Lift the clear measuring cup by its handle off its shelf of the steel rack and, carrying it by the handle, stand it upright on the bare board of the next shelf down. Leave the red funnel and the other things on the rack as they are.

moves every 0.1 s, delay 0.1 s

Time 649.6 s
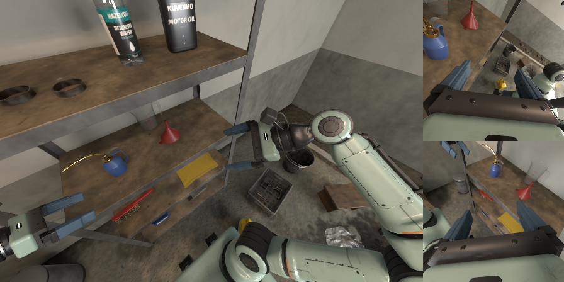C551 R510584310418555514498473596094e591583242 L408612280558546568581476447094e433567198

hold
R500497500e490491492 L500496501
R499489501e475476483 L499488501e499488501
R499481501501500500500e462464477 L498480502e499479502
R498477502e458462479 L497478502e499473502
R498483502e461468482 L499484501500500500500e499476501
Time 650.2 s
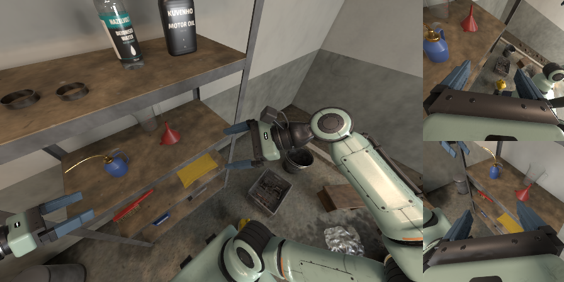C551 R510583311418555515498472596094e584581238 L407610280558545568581477447094e433568198

R500492500499500500500e468478487 L501492499
Re480489491 L503499497
hold
hold
hold
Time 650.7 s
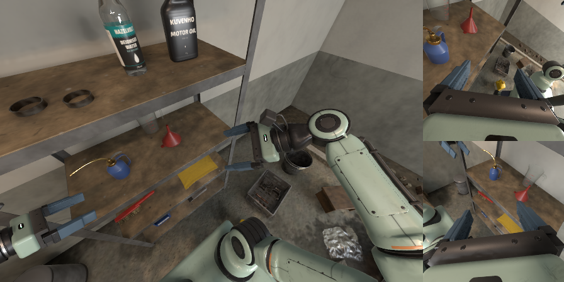C551 R510585310418555514499472596094e572576232 L408612280558545568581477447094e433566198

hold
R495506508499501500500
R491514514499503501493
R485524524498506502500
R479531532497508502495
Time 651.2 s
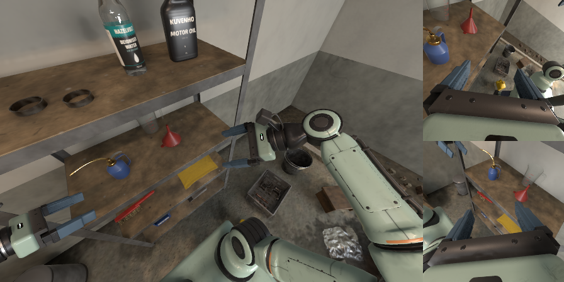C551 R508587313417554515501473596087e572576233 L408612280558545568581477447094e433566198

R475537538496509502500
R474539541496510503495
R473540543497510503500
R473539543497511503495
R471537545496511503500
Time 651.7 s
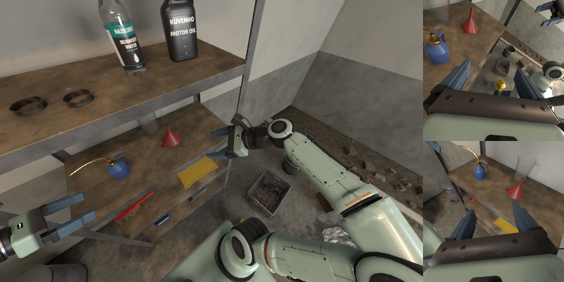C551 R497603330418552524514479597072e569570243 L408612280558545568581477447094e433566198

R470535546496511503495
R468532547496511503500
R467529548497511503495
R466526549497510502500
R465523549497509502495
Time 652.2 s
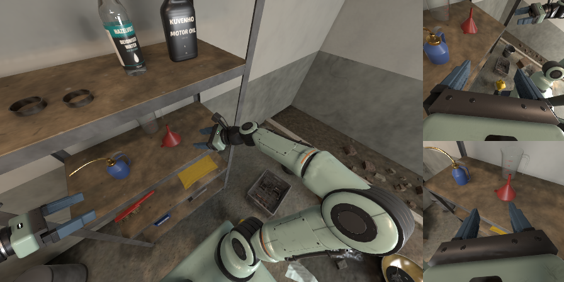C551 R483618350420550533530486594062e563565264 L408612280558546568581477447094e433566198

R464520550497509501500
R463517551497509501495
R462513551497508501500
R461510551497508501495
R460507551497508501500
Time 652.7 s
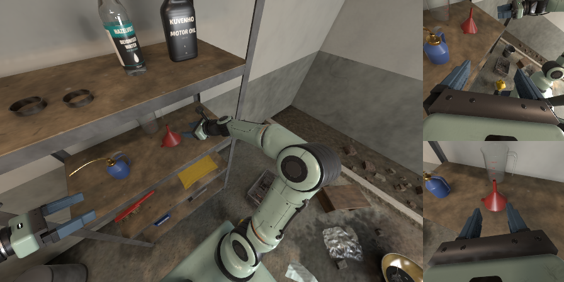C551 R467626372424552540542491590047e549565287 L408612280558546568581477447094e433566198

R460506552497508501495
R460504552498508501500
R460504551498508501495
R460503551498507502500
R461503549497507502497
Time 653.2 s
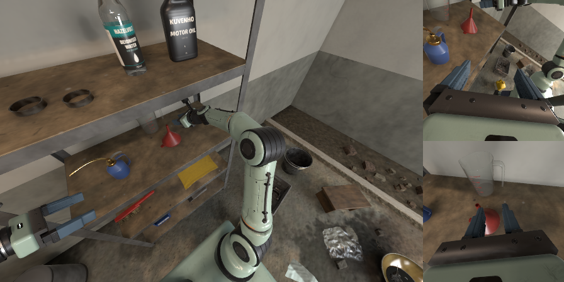C551 R450630394429553546552496585037e531572305 L408612280558546568581477447094e433566198

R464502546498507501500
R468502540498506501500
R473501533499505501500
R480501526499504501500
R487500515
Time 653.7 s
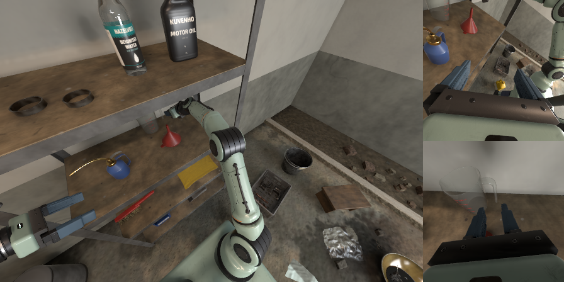C551 R436631412432554550559500580034e511585316 L408612280558546568581477447094e433566198

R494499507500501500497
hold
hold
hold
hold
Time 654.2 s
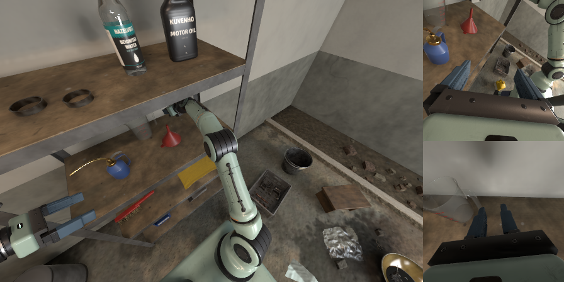C551 R433631414433554551561500580031e506589318 L408612280558545568581477447094e433566198

hold
R493500495499502499500
R486501489498504498500
R476502481497505496500
R472502477496507495500
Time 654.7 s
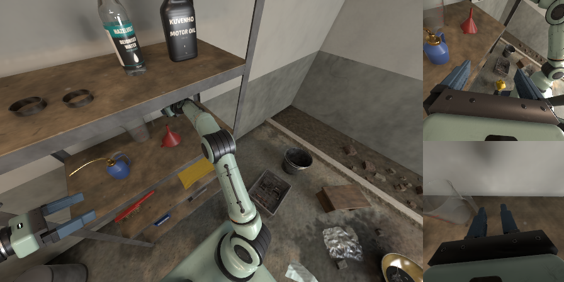C551 R431631412435556552563500578031e504588317 L408612280558546568581477447094e433566198

R471502476496507495500
R474500478496507496500
R479500482497505497500
R483500486497504497500
R490500492
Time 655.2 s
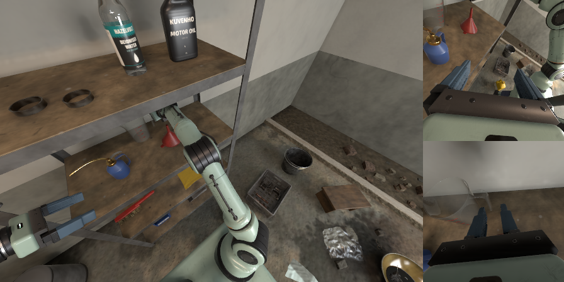C551 R420632403444563554570500572031e492587308 L408612280558545568581477447094e433566198

hold
hold
hold
R495507504
R489513509501500500500
R483520513501500501500
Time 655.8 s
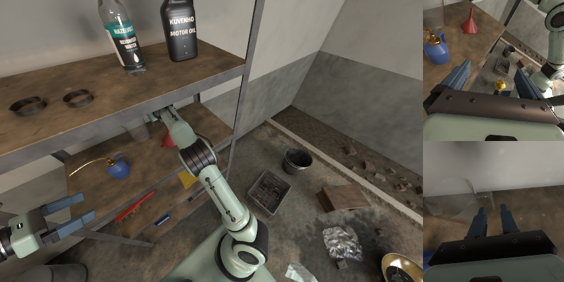C551 R417632402446564554571500571031e489588307 L408612280558545568581477447094e433566198

R481520515
R482520516501500501500
R484518515502500501500
R485517514502500502500
R486515513502500502500
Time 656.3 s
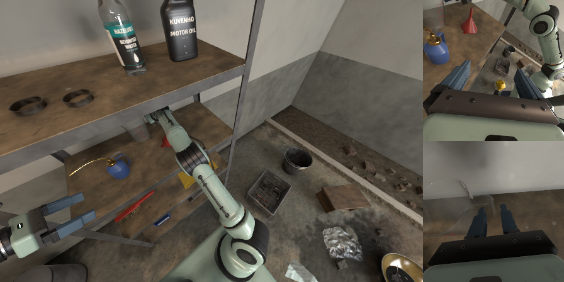C551 R410641408445563555571500571031e483601313 L408612280558545568581477447094e433566198

R489512511502500502500
R492508507
R496504504
hold
hold
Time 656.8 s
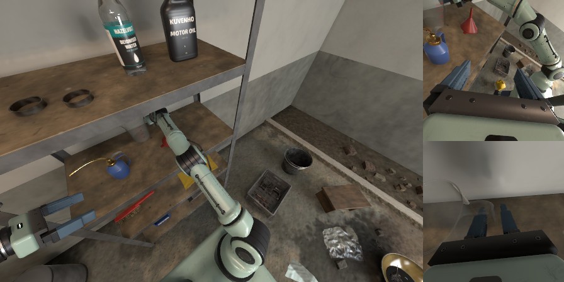C551 R405646412444560556571500571031e481610317 L408612280558545568581477447094e433566198

R500500500500500500469
hold
hold
hold
hold
hold
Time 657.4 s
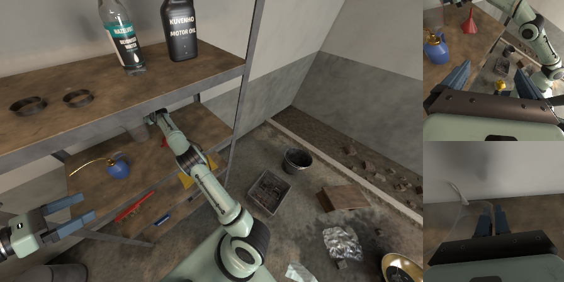C551 R406646412444560557571500571013e481610317 L408612280558545568581477447094e433566198

R501491499
R502482497500499501500
R504472493500499501500
R507468488
R508473480499494500500
R509479473499488500500
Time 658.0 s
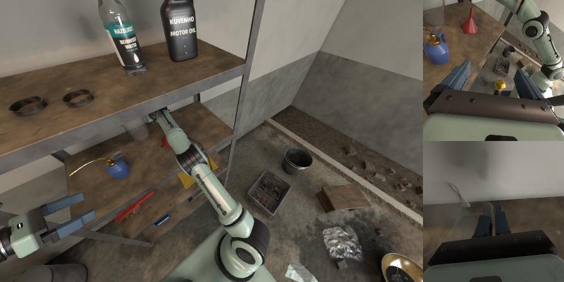C551 R407638410443560556570500571013e483605315 L408612280558545568581477447094e433566198

R509489464499482500500
R510493458499479501500
R511496454500477501500
R513497454500477501500
R518498452500479500500
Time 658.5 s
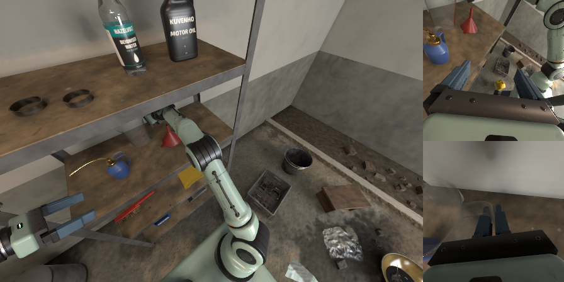C551 R411632395431560540550500586013e495588311 L408612280558545568581477447094e433566198

R523499450499481500500
R530501447499485500500
R535502445499488500500
R539503444499489500500
R541503445499489500500
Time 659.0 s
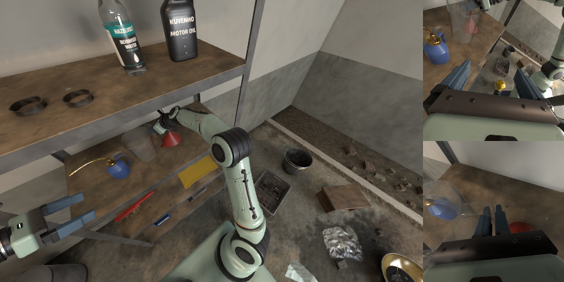C551 R422632373423560521526499597013e515575307 L408612280558545568581477447094e433566198

R543504446499489500500
R543504447499489500500
R543505447499490500500
R542505447499490499500
R542509447498489499500
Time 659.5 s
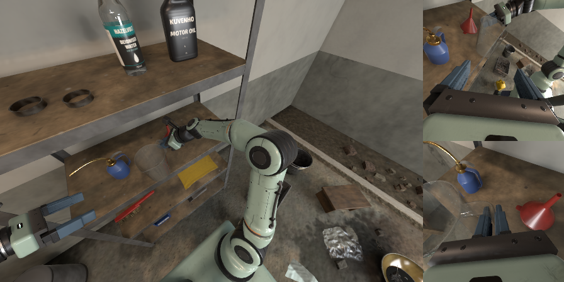C551 R440634349420559508510499600013e536567296 L408612280558545568581477447094e433566198

R542515449498489499500
R539528457498490500500
R534541467499492500500
R525554481
R517561493
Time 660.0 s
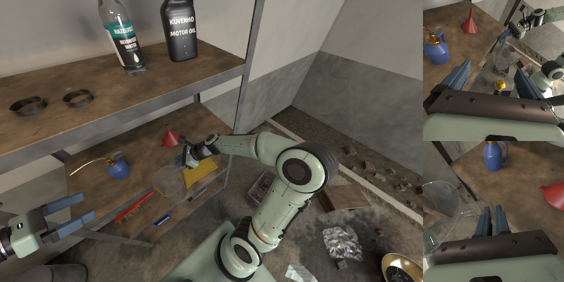C551 R457642329420560496494499600013e549565287 L408612280558545568581477447094e433566198

R511565501
R509566505
R509567507500503500500e456521546
R509566507500505500500
R509566507500506499500
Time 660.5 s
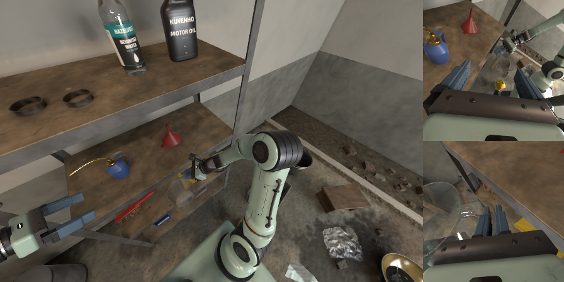C551 R463670328420560495493500600013e535570302 L408612280558545568581477447094e433566198

R509566507500506499500
R508566508500506500500
R505565509500506500500
R500564512500506500500
R494563515500507500500
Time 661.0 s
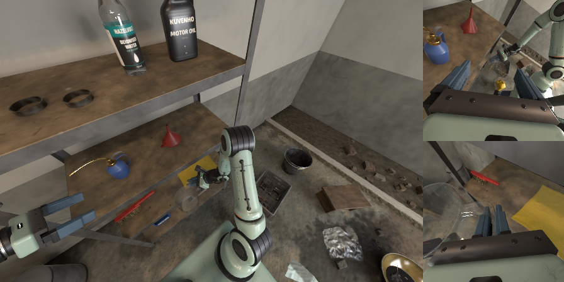C551 R466699331420560502503500600013e518589323 L408612280558546568581477447094e433566198

R488557517499512500500
R484549519499517500500
R481538519499519500500
R480530519500519500500
R480523517500516500500
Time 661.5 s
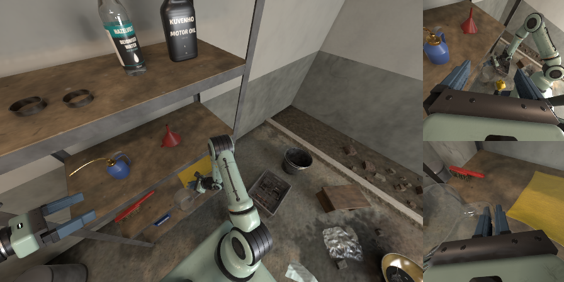C551 R461723339422560517522500598013e507613334 L408612280558546568581477447094e433566198

R482517514500513500500
R488509508
R494503504499503500500
hold
R500499500
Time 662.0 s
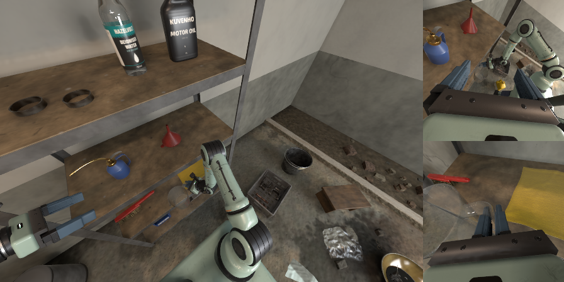C551 R455731344426560531538500593013e501621334 L408612280558545568581477447094e433566198

hold
R499500500
R494504506499501500500
R486509513499503500500
R478515521500505500500
R472518526500506500500
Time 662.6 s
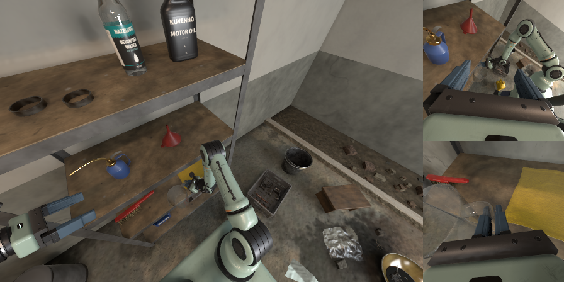C551 R453732346426560531539500592013e500622334 L408612280558545568581477447094e433566198

R469521529500506500500
R469521530499506500500
R472520527499505500500
R476519523500505500500
R483518516500504500500
